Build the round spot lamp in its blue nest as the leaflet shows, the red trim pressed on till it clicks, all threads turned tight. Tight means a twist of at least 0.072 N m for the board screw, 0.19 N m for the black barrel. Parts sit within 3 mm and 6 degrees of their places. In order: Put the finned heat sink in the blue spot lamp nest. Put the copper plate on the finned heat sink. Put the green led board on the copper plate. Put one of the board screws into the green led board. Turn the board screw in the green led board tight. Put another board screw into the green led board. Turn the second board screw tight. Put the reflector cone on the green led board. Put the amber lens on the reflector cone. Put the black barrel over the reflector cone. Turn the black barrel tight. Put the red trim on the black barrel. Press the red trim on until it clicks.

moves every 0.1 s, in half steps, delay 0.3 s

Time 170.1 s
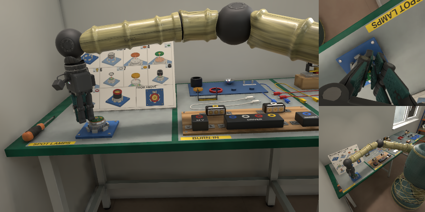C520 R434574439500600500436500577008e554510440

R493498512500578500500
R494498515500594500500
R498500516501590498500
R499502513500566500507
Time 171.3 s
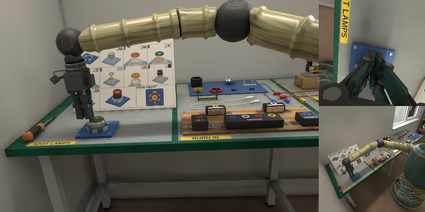C520 R432573443501600500515500599004e553508437

hold
hold
hold
R500500500500500500511
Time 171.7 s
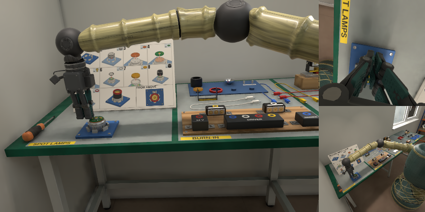C520 R432573443501600500516500599004e553508437

hold
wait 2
R500498500500500500503
R500496500
R501494498501500503500
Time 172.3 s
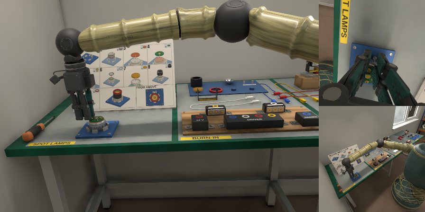C520 R432573443501600500516500599015e553508437

R501492498
R499492497500488500500
R499498491500458500500
R499502485500430500500
